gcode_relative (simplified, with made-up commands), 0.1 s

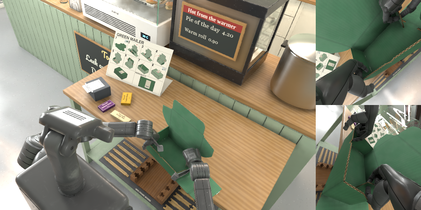R 533 -91 840, 36 4 -93, 54 81 24, 0, tips 16 34 107, 20 48 107, 7 47 62, -10 43 56, -22 42 50. L 459 116 857, -20 28 -94, -97 7 22, 21, tips 15 -31 124, 15 -89 126, 6 -44 68, -10 -41 61, -21 -40 55. Base. Camera -140 -371 1896, 58 42 -70, 62 -78 5

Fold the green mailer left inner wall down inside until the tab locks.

T1 G91 G1 X0.0 Y0.0 Z0.0 A0.0 B0.0 C0.0 S0.2
T2 G91 G1 X-0.1 Y0.9 Z-1.0 A0.5 B-0.1 C0.0 S18.9
T2 M100 (index) -0.3 -3.9 -1.8
